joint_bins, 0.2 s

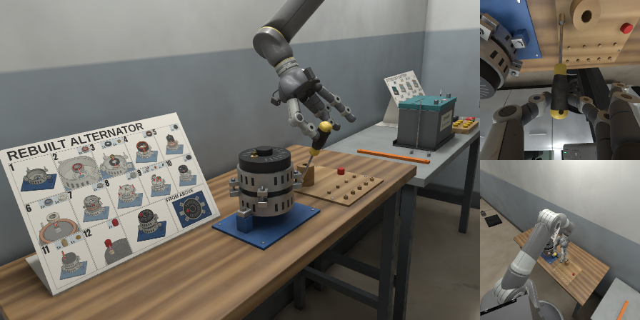R joints 61 47 10 88 -26 93 83, 364 -359 192, -21 50 -84, -95 -30 6, 25, tips 0 -26 175, 30 102 174, 0 23 176, -30 98 175. Torso joints 857. Base. Camera 900 428 433, -34 -88 -31, -92 38 -7

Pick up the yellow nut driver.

135 145 129 105 127 169 116 18 128 128 128 128 128 128 128 128 128 128 128 128 129 128 128 128
